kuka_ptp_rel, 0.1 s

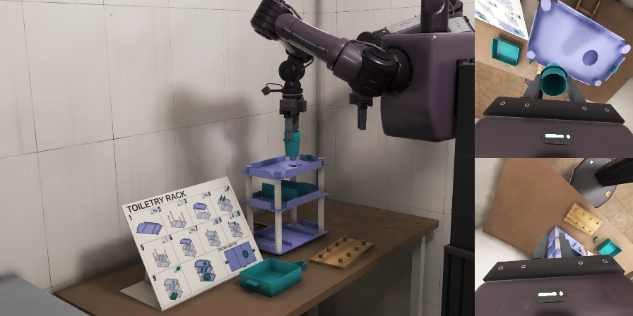R joints 132 37 -127 117 -67 24 111, 436 -169 399, 0 0 -100, -79 61 0, 22. L joints 122 25 -120 101 -70 25 11, 487 113 394, 0 1 -100, 48 -88 0, 49. Torso joints 872. Base. Camera -812 1303 685, 79 -58 -20, -60 -80 -3

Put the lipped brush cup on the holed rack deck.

R: PTP_REL {A1 0.04, A2 0.04, A3 0.02, A4 0.09, A5 -0.01, A6 -0.02, A7 0.05}
L: PTP_REL {A1 -1.78, A2 -3.44, A3 0.47, A4 -4.95, A5 0.05, A6 0.56, A7 1.62}
L: GRIP(39.3)
